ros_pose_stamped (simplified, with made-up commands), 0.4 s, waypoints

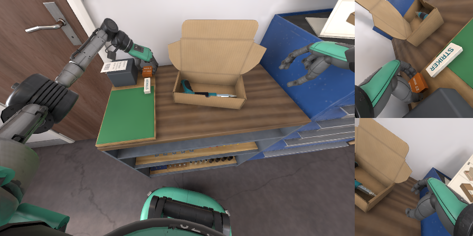R 576 -255 925, 27 21 -94, 93 20 31, 50, tips 15 15 124, 24 79 126, 7 80 125, -10 40 66, -22 39 59. L 686 289 813, 19 4 -98, -20 98 0, 45, tips 15 -8 125, 23 -68 125, 6 -67 126, -10 -43 56, -22 -41 51. Base. Head 12 42. Camera 185 17 1178, 54 15 -83, 20 -98 -5
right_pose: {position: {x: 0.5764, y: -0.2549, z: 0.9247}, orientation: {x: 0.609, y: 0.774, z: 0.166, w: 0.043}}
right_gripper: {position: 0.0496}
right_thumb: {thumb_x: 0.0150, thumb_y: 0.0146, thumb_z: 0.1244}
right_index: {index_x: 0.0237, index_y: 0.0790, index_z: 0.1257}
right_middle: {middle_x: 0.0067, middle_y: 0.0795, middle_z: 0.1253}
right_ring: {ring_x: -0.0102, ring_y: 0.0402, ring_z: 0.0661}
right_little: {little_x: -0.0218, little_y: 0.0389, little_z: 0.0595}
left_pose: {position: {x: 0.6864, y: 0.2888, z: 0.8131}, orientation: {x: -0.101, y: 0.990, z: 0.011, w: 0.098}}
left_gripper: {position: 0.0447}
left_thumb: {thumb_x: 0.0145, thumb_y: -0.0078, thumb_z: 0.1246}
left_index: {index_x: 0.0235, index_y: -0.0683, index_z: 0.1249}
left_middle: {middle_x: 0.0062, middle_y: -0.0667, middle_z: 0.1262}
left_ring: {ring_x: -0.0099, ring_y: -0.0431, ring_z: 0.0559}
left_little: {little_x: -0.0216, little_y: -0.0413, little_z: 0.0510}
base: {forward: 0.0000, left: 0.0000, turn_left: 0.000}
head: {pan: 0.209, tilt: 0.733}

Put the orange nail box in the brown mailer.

right_pose: {position: {x: 0.5762, y: -0.2549, z: 0.9249}, orientation: {x: 0.609, y: 0.774, z: 0.166, w: 0.043}}
right_gripper: {position: 0.0497}
right_thumb: {thumb_x: 0.0151, thumb_y: 0.0148, thumb_z: 0.1245}
right_index: {index_x: 0.0237, index_y: 0.0796, index_z: 0.1257}
right_middle: {middle_x: 0.0068, middle_y: 0.0799, middle_z: 0.1252}
right_ring: {ring_x: -0.0102, ring_y: 0.0403, ring_z: 0.0658}
right_little: {little_x: -0.0215, little_y: 0.0389, little_z: 0.0595}
left_pose: {position: {x: 0.6765, y: 0.2794, z: 0.8599}, orientation: {x: -0.099, y: 0.990, z: 0.011, w: 0.098}}
left_gripper: {position: 0.0297}
left_thumb: {thumb_x: 0.0137, thumb_y: -0.0249, thumb_z: 0.1234}
left_index: {index_x: 0.0231, index_y: -0.0644, index_z: 0.1242}
left_middle: {middle_x: 0.0056, middle_y: -0.0532, middle_z: 0.1210}
left_ring: {ring_x: -0.0100, ring_y: -0.0434, ring_z: 0.0557}
left_little: {little_x: -0.0210, little_y: -0.0405, little_z: 0.0517}
base: {forward: 0.0000, left: 0.0002, turn_left: 0.000}
